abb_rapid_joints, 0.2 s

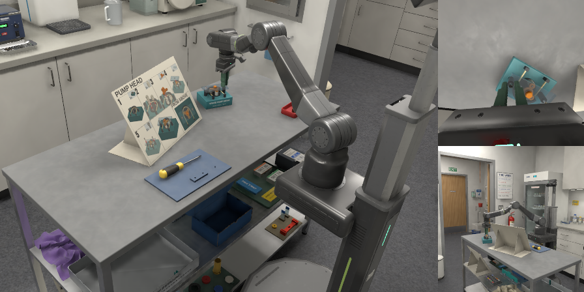R joints 9 67 35 0 79 -27, 758 -182 94, 0 0 -100, -30 95 0, 14. Torso joints 522. Base. Camera -497 1096 901, 59 -60 -54, -68 -73 6
MoveAbsJ [9.4,66.6,34.9,0.0,78.6,-27.1], vmax, fine, tool0;
g_MoveTo 14.1;
Set_torso [522.3];
Set_base [0.0,0.0,0.0];

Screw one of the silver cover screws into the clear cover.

MoveAbsJ [9.4,66.7,34.9,0.0,78.6,-57.0], vmax, fine, tool0;
Set_base [0.1,0.0,0.0];
